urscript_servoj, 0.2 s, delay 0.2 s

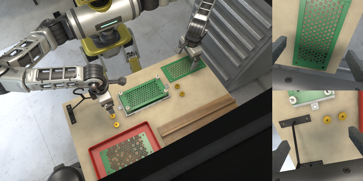R joints 116 42 -105 117 109 -84 -18, 370 -139 143, -1 1 -100, 100 0 -1, 110. L joints 99 82 -98 133 92 -90 -38, 308 300 78, 0 -1 -100, -100 0 0, 110. Torso joints 347. Base. Camera 705 -120 850, -41 14 -90, 43 90 -5
servoj([2.0315, 0.7296, -1.8400, 2.0409, 1.9053, -1.4601, -0.3212]) # right
rq_move(1) # right
servoj([1.7337, 1.4237, -1.7041, 2.3223, 1.6104, -1.5708, -0.6716]) # left
rq_move(0) # left
set_torso([0.347])
set_base([0.000, 0.000, 0.0000])

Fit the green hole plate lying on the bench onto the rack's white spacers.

servoj([2.0314, 0.7285, -1.8405, 2.0404, 1.9051, -1.4603, -0.3208]) # right
rq_move(0) # right
servoj([1.6915, 1.4199, -1.7266, 2.3226, 1.5614, -1.5292, -0.6712]) # left
set_base([0.000, 0.000, 0.0005])
